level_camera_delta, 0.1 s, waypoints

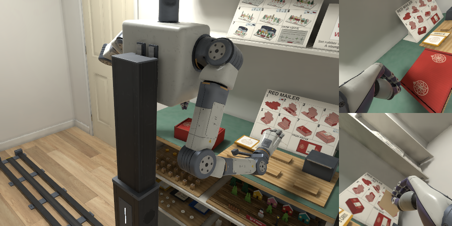R 484 562 1053, 59 34 73, 22 -94 27, 0, tips 15 46 123, 21 58 123, 3 54 121, -13 73 122, -28 75 109. L 108 577 1430, 9 98 -15, -87 0 -50, 0, tips 15 -39 125, 21 -51 126, 4 -51 125, -13 -52 122, -28 -53 109. Base. Camera 1590, 1 40 92, 100 -4 0

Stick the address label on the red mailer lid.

R423501561500496500500t503515494i500495499m501496497r500501500l500500500 L512499494500499500500t503471487i498516493m500508496r500501500l500500500 B500500500
